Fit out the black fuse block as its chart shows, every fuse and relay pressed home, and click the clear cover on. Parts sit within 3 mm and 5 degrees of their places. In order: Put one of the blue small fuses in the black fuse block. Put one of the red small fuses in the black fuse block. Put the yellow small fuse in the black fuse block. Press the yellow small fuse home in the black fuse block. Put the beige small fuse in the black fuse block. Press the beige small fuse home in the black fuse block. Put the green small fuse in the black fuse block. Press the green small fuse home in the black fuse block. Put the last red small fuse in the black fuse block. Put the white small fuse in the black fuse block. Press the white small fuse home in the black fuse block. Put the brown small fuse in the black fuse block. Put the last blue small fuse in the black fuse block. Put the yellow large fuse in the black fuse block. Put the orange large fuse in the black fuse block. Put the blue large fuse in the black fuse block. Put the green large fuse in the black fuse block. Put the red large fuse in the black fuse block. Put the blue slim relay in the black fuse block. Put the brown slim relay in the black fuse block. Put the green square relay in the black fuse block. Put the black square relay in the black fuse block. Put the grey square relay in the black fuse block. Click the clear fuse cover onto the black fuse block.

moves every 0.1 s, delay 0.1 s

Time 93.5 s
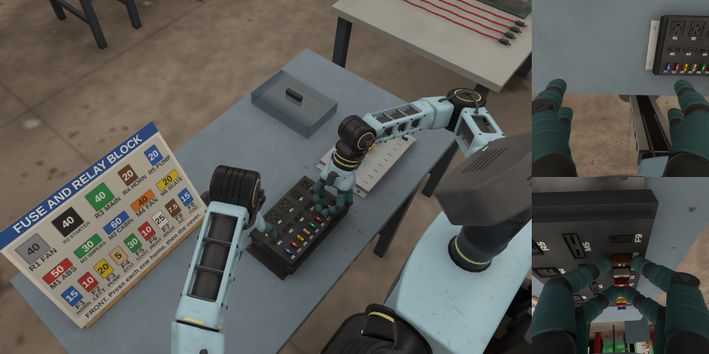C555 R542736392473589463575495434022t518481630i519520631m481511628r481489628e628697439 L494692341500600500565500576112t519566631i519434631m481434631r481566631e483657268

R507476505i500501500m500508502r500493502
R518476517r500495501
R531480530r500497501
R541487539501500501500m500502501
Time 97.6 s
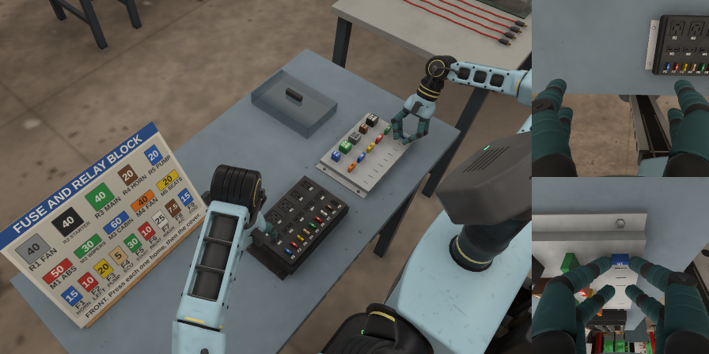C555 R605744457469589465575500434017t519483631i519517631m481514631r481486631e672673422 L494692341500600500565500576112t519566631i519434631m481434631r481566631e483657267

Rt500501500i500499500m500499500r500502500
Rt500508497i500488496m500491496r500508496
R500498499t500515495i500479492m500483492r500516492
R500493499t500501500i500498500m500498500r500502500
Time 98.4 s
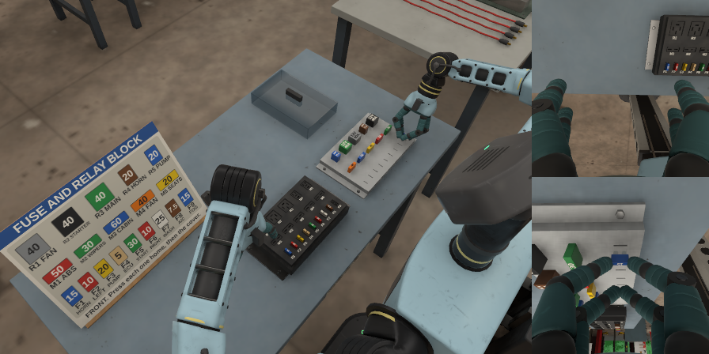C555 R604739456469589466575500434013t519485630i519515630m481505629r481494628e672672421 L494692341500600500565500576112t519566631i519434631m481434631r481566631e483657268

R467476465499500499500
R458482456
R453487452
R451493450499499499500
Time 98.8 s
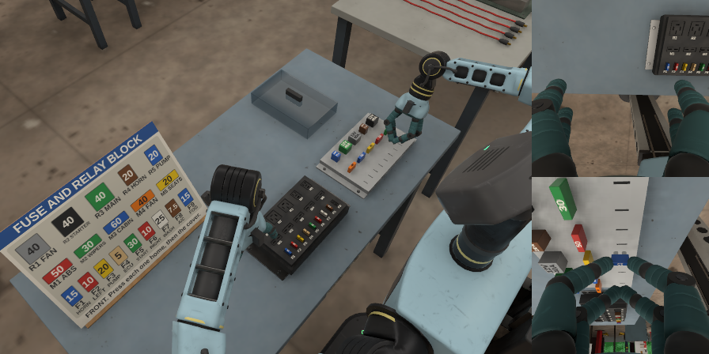C555 R594733446470589466575499433013t519485630i519515630m481505629r481494628e672672421 L494692341500600500565500576112t519566631i519434631m481434631r481566631e483657268

R451496449
R451498449
R451499449499500500500
R451499449
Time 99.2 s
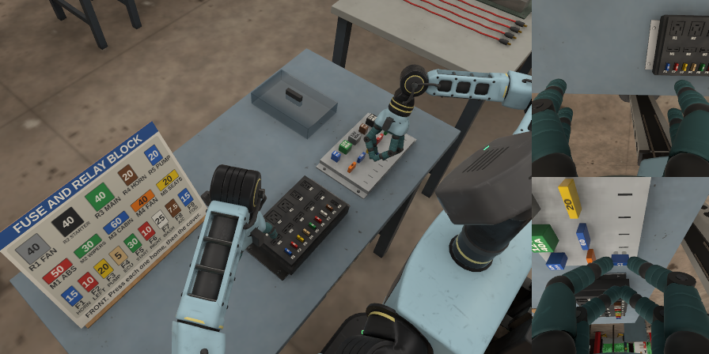C555 R575732427472589465575497434013t519485630i519515630m481505629r481494628e665678428 L494692341500600500565500576112t519566631i519434631m481434631r481566631e483657268

R450499448
R450499448499500500500e453526525
R451499450e447527522
R456499454e448522518
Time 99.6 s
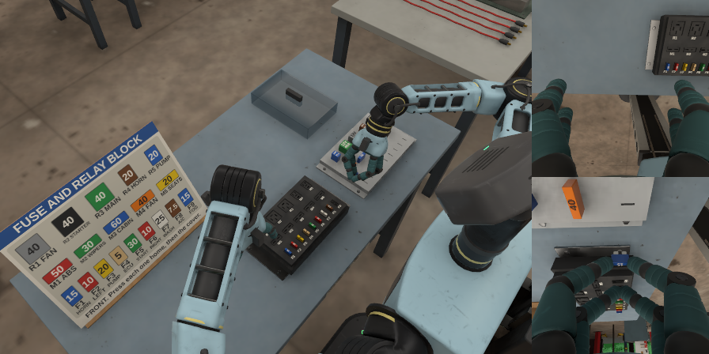C555 R559732410473589464575496434013t519485630i519515630m481505629r481494628e650687436 L494692341500600500565500576112t519566631i519434631m481434631r481566631e483657268

R463500461
R471500469
R479501477
R487502484499500500500
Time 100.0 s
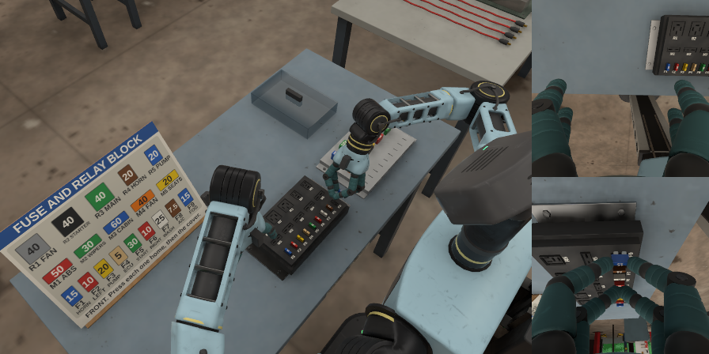C555 R549732400473589464575496434013t519485630i519515630m481505629r481494628e639692439 L494692341500600500565500576112t519566631i519434631m481434631r481566631e483657267

R492504491
R497503495
hold
hold
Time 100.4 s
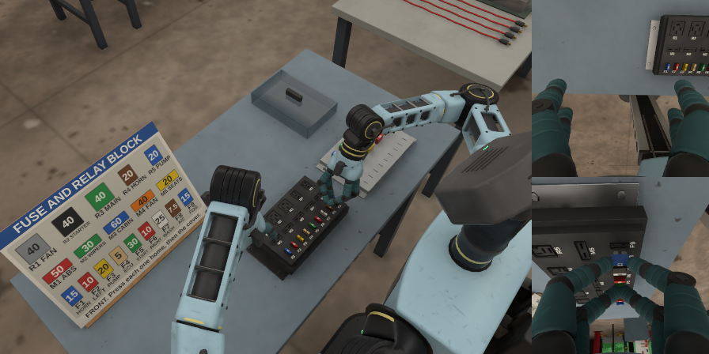C555 R546733396473589463575495434013t519485630i519515630m481505629r481494628e633694439 L494692341500600500565500576112t519566631i519434631m481434631r481566631e483657267

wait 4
R501500500
hold
hold
R500502500t500520491i500468481m500474483r500526483
R500505500t500522489i500465478m500471480r500529480
R500506500t500523488i500464477m500471479r500529479
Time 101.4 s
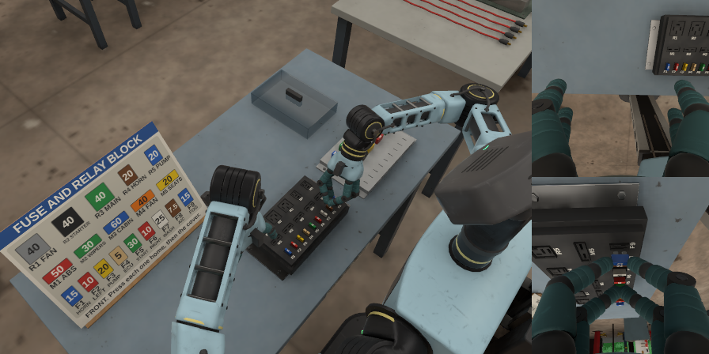C555 R546733397473589463575495434012t519486630i519514630m481505628r481495628e634694439 L494692340500600500565500576112t519566631i519434631m481434631r481566631e483657267

R501506500
R501505500
R501504499
R501504499
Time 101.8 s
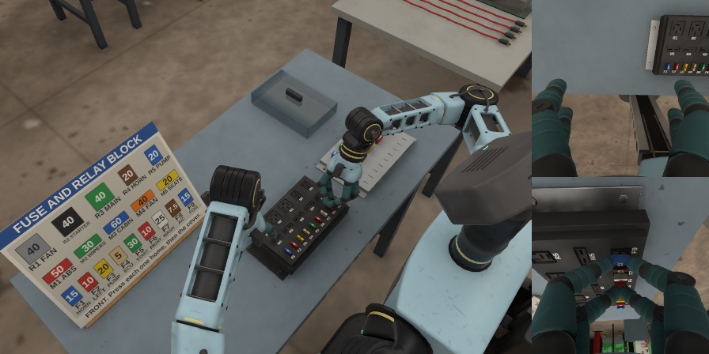C555 R546735397473589463575495434012t519486630i519514630m481505628r481495628e634695439 L494692340500600500565500576112t519566631i519434631m481434631r481566631e483657267

R501504499
R500505499
R500506500
R501507500
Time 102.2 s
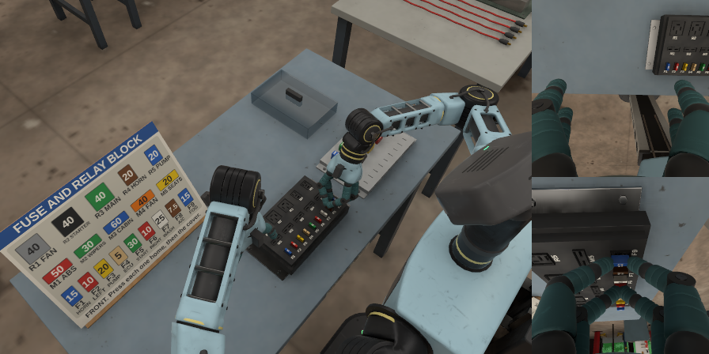C555 R546736397473589463575496434012t519486629i519514630m481505628r481495628e634695439 L494692340500600500565500576112t519566631i519434631m481434631r481566631e483657267

R501508500
R501508500
R500508500
hold
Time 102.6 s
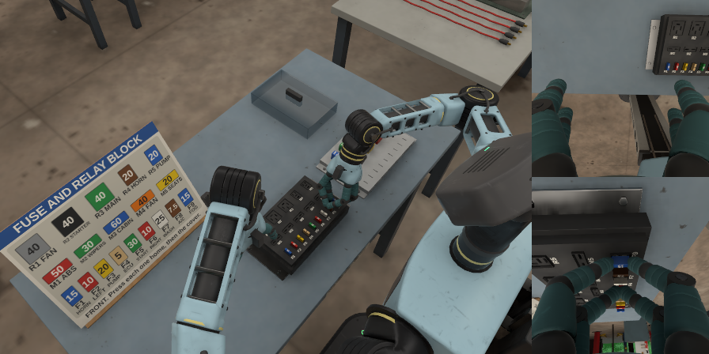C555 R546737397473589463575496434012t519486629i519515630m481505628r481495628e634695439 L494692340500600500565500576112t519566631i519434631m481434631r481566631e483657267

Rt500521490i500464476
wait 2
R501503500t500511496i500480491m500484491r500516491
R501501500t501500500i500500501m500501500r500501500
R501500500t500498500i500502500m500502500r500498500
R501498499t500497500i500502500m500502500r500497500
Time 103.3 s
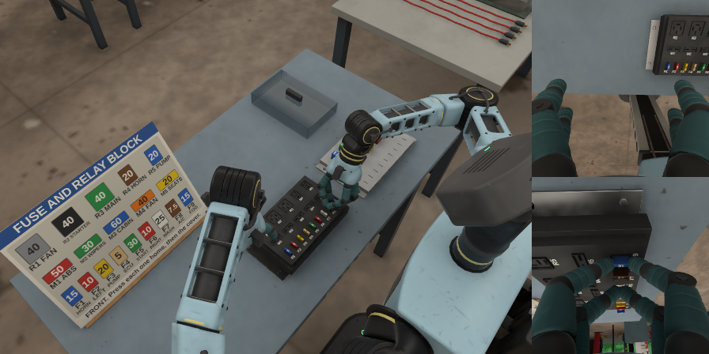C555 R546737397473589463575495434014t518486629i519516631m481506629r481494629e634695439 L494692340500600500565500576112t519566631i519434631m481434631r481566631e483657268

R501494499
R501488499
R502480501
R505475506t500502500m500503500r500497500
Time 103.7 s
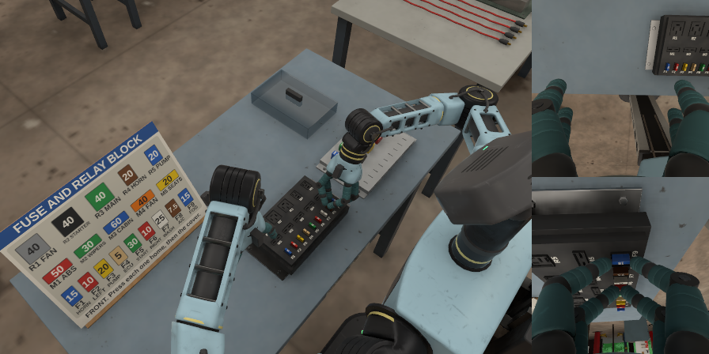C555 R546735397473589463575495434018t518483629i519518631m481507629r481491629e634694439 L494692341500600500565500576112t519566631i519434631m481434631r481566631e483657267

R515476521501500501500t500501501m500508501r500493501
R525480536t500499501m500509502r500492502
R533487548501500501500t500498501m500508502r500493502
R537494554501500501500t500498501i500501500
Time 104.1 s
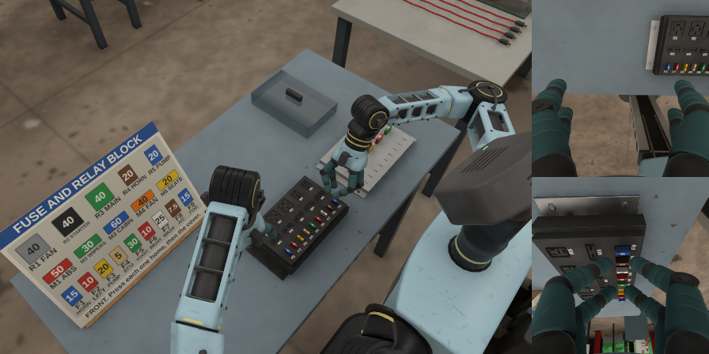C555 R551727405472589464575497434018t518484630i519518631m481514630r481485630e643689438 L493692340500600500565500576112t519566631i519434631m481434631r481566631e483657267

R538498556m500503501r500497501
R538499557501500501500
R538499556
R538500556502500501500m500501500
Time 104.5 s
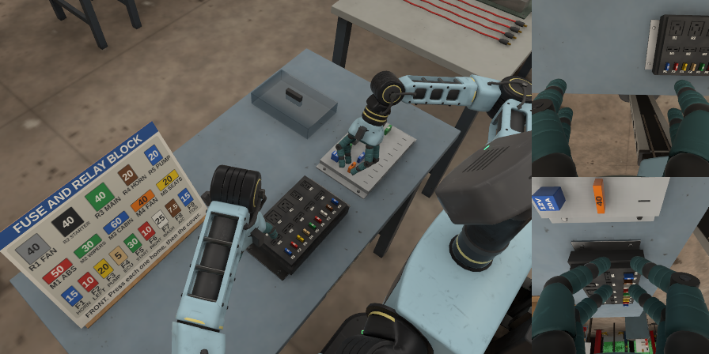C555 R563727424471589464575498434020t518482631i519519631m481518631r481482631e656683433 L494692341500600500565500576112t519566631i519434631m481434631r481566631e483657267

R537506555
R535513552
R527524539
R518532525
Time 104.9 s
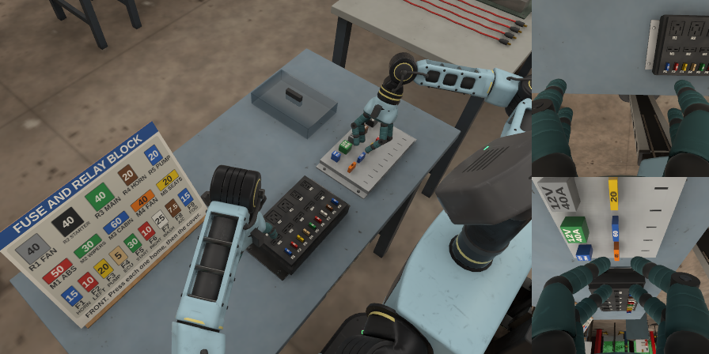C555 R573728440470589465575500434020t518482631i519519631m481518631r481482631e661681431 L494692341500600500565500576112t519566631i519434631m481434631r481566631e483657267

R509532512
R504528505
R502521501
R501515499
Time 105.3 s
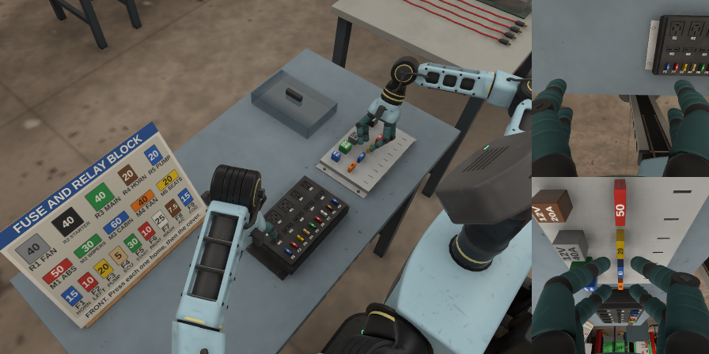C555 R578738447470589465575499434020t518482631i519519631m481518631r481482631e661681430 L494692341500600500565500576112t519566631i519434631m481434631r481566631e483657267

hold
hold
R500501499
hold
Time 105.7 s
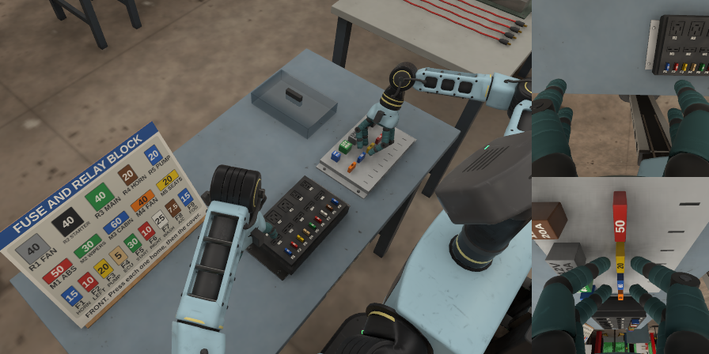C555 R578742447470589466575500434020t518482631i519519631m481518631r481482631e661682430 L494692341500600500565500576112t519566631i519434631m481434631r481566631e483657267

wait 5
R500499498
hold
hold
hold
R501499499500500501500t500505500i500496500m500495500r500505500
R501500499
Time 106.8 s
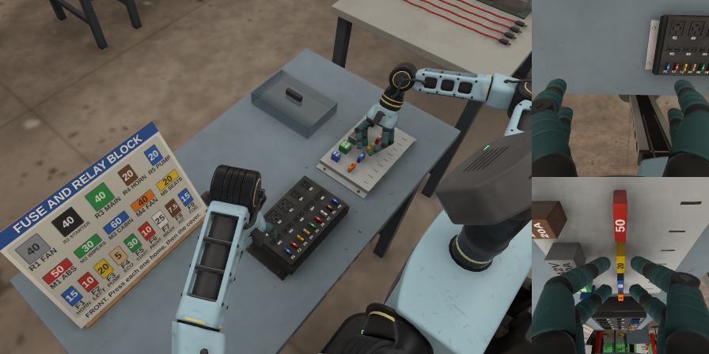C555 R578742447470589466575500434020t518482631i519519631m481518631r481482631e661682430 L494692341500600500565500576112t519566631i519434631m481434631r481566631e483657267

Rt500505500i500496500m500495500r500505500
Rt500505500i500496500m500495500r500505500
Rt500505500i500496500m500495500r500505500
Rt500505500i500496500m500495500r500505500
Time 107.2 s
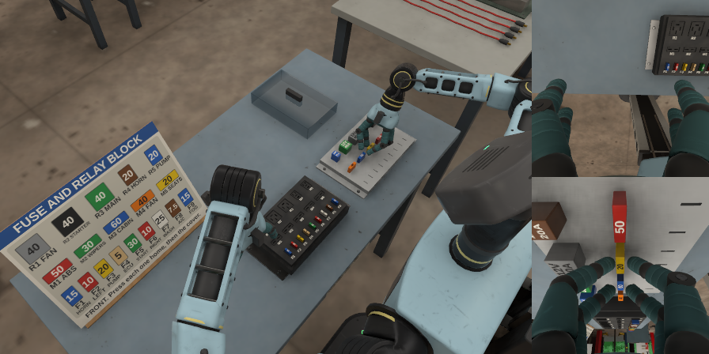C555 R578742447469589466575500434009t518488631i519514631m481513631r481488631e661682430 L494692341500600500565500576112t519566631i519434631m481434631r481566631e483657267

Rt500505500i500496500m500495500r500505500
R500498499t501500500i500501500m500495500r500505500
R500494499t500502499i500498499m500498499r500501499
R500489499t500511495i500483493m500486493r500514493
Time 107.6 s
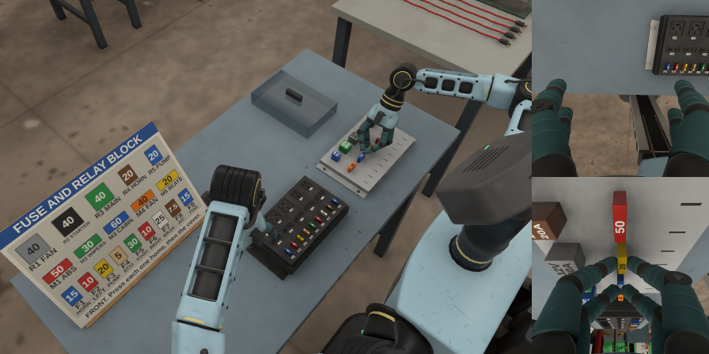C555 R578742447470589466575500434006t518491632i519513632m481508631r481493631e661682430 L494692341500600500565500576112t519566631i519434631m481434631r481566631e483657267

R501481499t500520489i500470483m500473482r500526482
R499474497t500525485i500463475m500467475r500534475
R491469488
R480468478m500468476r500532476
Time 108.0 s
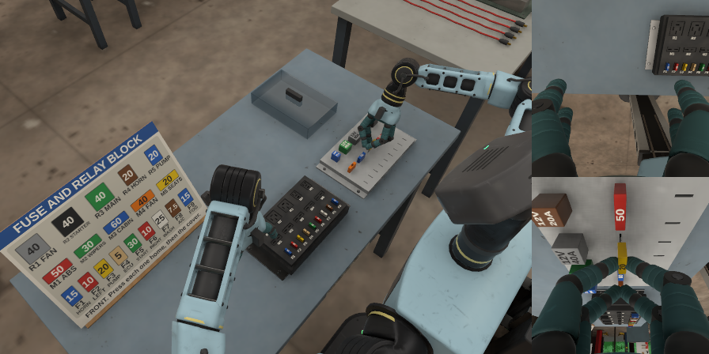C555 R578737447469589466575500434002t519493630i519512631m481505630r481495630e662681430 L494692341500600500565500576112t519566631i519434631m481434631r481566631e483657267

R470476467
R462485459
R459493455
R457497453e469514515
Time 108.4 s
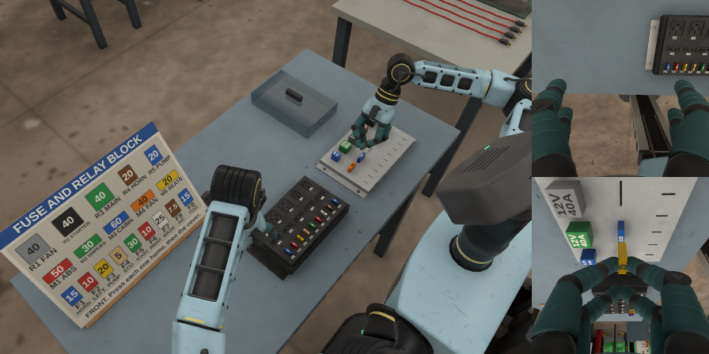C555 R569729438470589466575500434002t519493630i519511631m481505630r481495629e658682432 L494692341500600500565500576112t519566631i519434631m481434631r481566631e483657267

R457499453
R457499453
R457499453500500500500
R458499453
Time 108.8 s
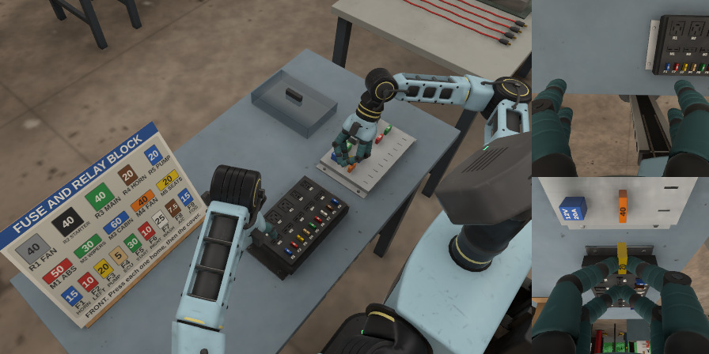C555 R553728421470589466575500434002t519493630i519511631m481505630r481495629e644689438 L494692341500600500565500576112t519566631i519434631m481434631r481566631e483657268

R462499458
R467499464
R475500472
R482501479
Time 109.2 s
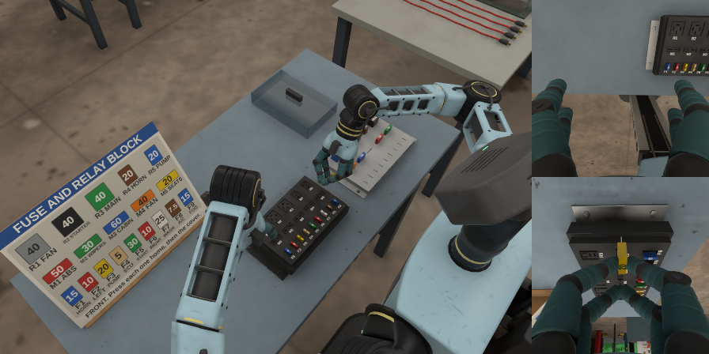C555 R541728407471589466575500434002t519493630i519511631m481505630r481495629e630693440 L494692341500600500565500576112t519566631i519434631m481434631r481566631e483657267

R489503486
R494504491
hold
hold
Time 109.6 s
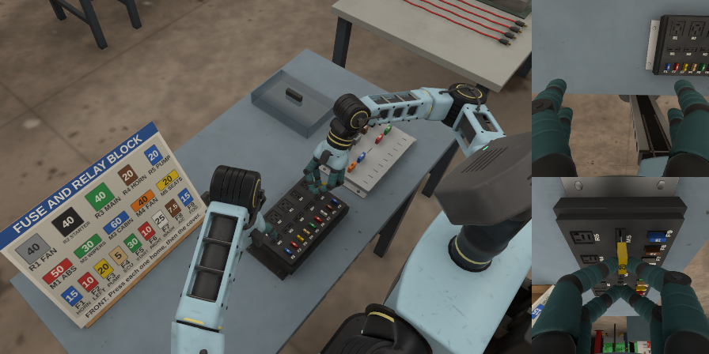C555 R537729403470589466575500434002t519493630i519511631m481505630r481495629e626694440 L494692340500600500565500576112t519566631i519434631m481434631r481566631e483657267

hold
hold
R501501500
R500502500
R500504500
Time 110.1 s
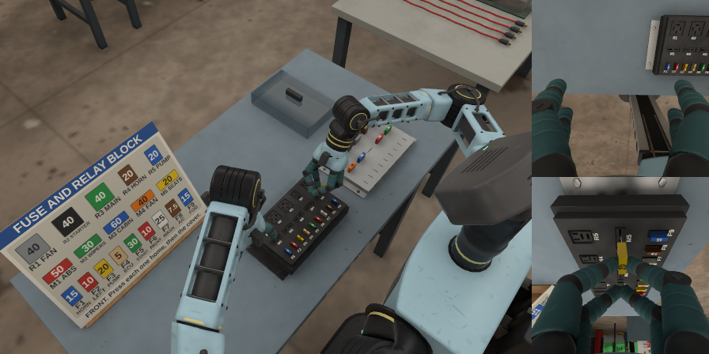C555 R536730402470589466575500434002t519493630i519511631m481505630r481495629e626695440 L494692340500600500565500576112t519566631i519434631m481434631r481566631e483657267

R500505500
R501506500
R501507500
R501507499
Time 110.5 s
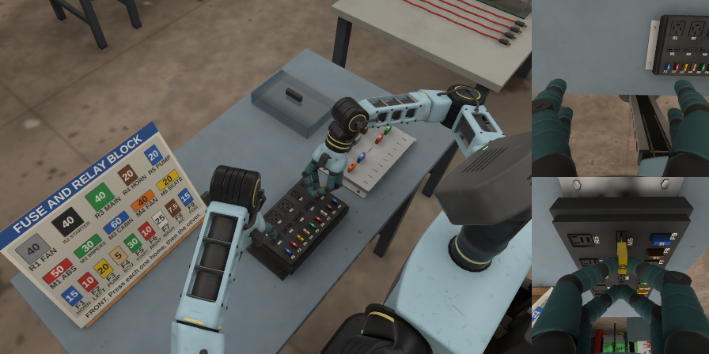C555 R536732403470589466575500434002t519493630i519511631m481505630r481495629e626696439 L494692340500600500565500576112t519566631i519434631m481434631r481566631e483657267

R501507499t500523486i501464474
R501507499
R501508500
R501509500
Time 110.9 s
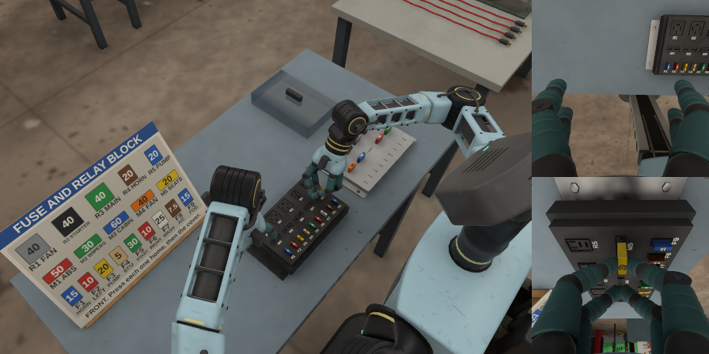C555 R536734402470589466575500434002t518493630i519511630m481505630r481495629e626696439 L494692340500600500565500576112t519566631i519434631m481434631r481566631e483657267

R501509500
R501510499
R501510499
hold
